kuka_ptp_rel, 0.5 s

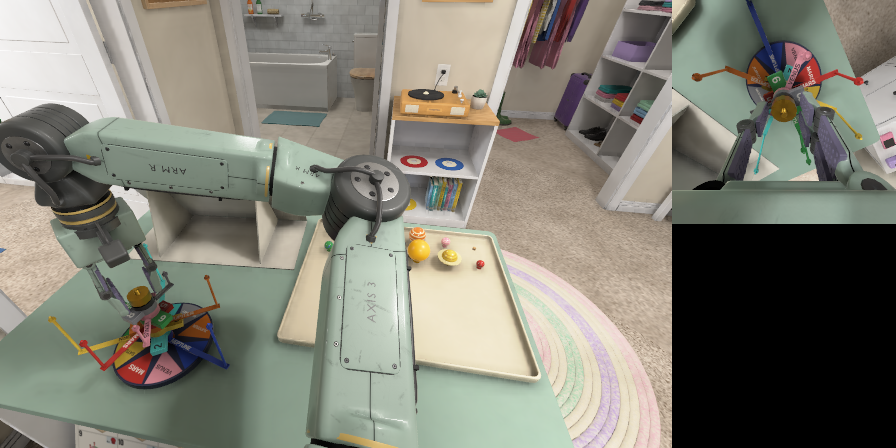R joints 17 106 -74 104 -70 101 -129, 591 286 150, 0 0 -100, -64 77 0, 40. Torso joints 539. Base. Camera 243 -6 532, 79 -6 -61, -7 -100 0

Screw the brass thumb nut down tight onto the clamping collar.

PTP_REL {A1 -0.82, A2 -2.61, A3 1.95, A4 0.03, A5 -2.04, A6 2.55, A7 -29.22}
